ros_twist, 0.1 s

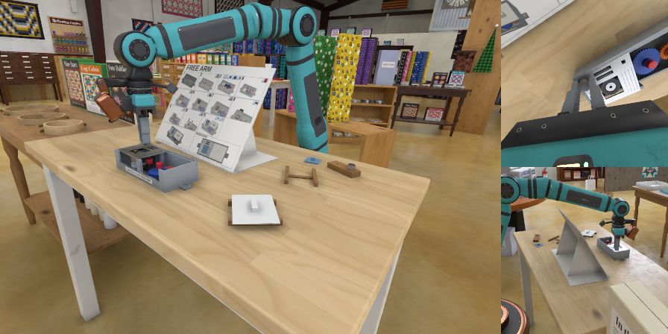R 762 -247 71, 0 0 -100, 38 93 0, 18. Base. Camera 1200 398 277, -78 -52 -36, -56 82 4

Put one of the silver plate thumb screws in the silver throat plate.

twist: {linear: {x: -0.007, y: 0.005, z: 0.000}, angular: {x: 0.00, y: 0.00, z: -1.99}}
gripper: {position: 0.000}
cmd_vel: {linear: {x: 0.000, y: 0.000}, angular: {z: 0.00}}
